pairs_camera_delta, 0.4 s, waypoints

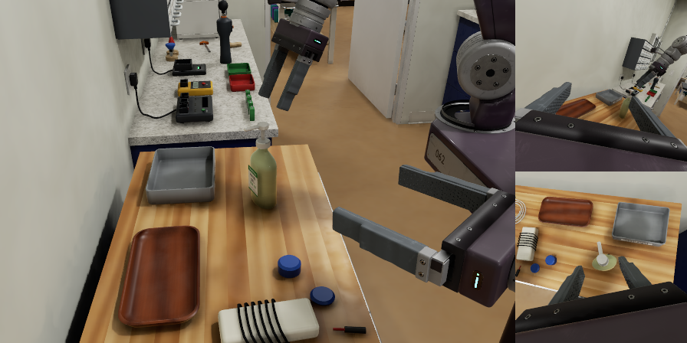R 34 -148 907, -38 88 29, -46 -45 76, 66. L 131 29 487, -68 -30 67, 73 -36 58, 110. Camera 1518, -1 -86 -51

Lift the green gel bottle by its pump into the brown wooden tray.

R: position x=-24 y=+59 z=+22 | L: position x=+0 y=+0 z=+0
